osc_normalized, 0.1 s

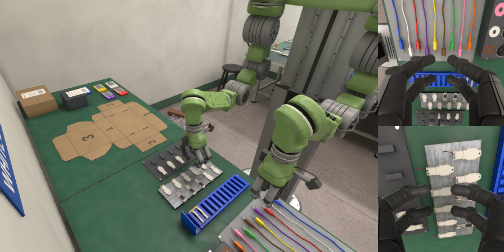R 493 -120 57, -1 10 -100, 7 99 10, 27, tips 19 -22 131, 18 22 130, -18 22 130, -18 -22 131. L 505 172 163, 0 0 -100, 100 0 0, 18, tips 18 17 147, 18 -17 146, -18 -17 146, -18 17 146. Base. Camera 897 277 636, -55 -60 -59, -75 66 2

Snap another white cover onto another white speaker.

[0.012, -0.074, 0.004, -0.011, -0.023, 0.299, 0.56, 0.000, 0.000, 0.000, 0.000, 0.000, 0.000, 0.000, 0.000, 0.000, 0.000, 0.000, 0.000, 0.000, 0.000, 0.000, 0.000, 0.000, 0.000, 0.71, 0.000, 0.000, 0.000, 0.000, 0.000, 0.000, 0.000, 0.000, 0.000, 0.000, 0.000, 0.000, 0.000, 0.000, 0.000]
